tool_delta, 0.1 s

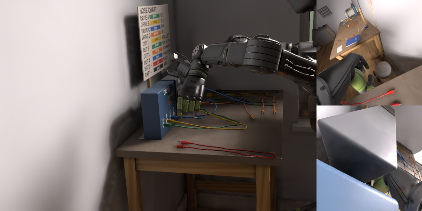R 87 463 1646, -16 99 0, 31 5 95, 0, tips 18 36 106, 20 57 108, 7 45 63, -10 43 56, -22 42 51. L 52 365 1214, -22 97 8, 31 0 95, 9, tips 17 -30 107, 18 -64 108, 6 -43 74, -10 -40 66, -21 -40 60. Base. Camera 504, -2 26 97, 100 7 0

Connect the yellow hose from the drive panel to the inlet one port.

R504500500500500500501t503514492i501486491m500500500r500500500l500500500 L500500501500500500501t500500500i500500500m500500500r500500500l500500500 B500500500
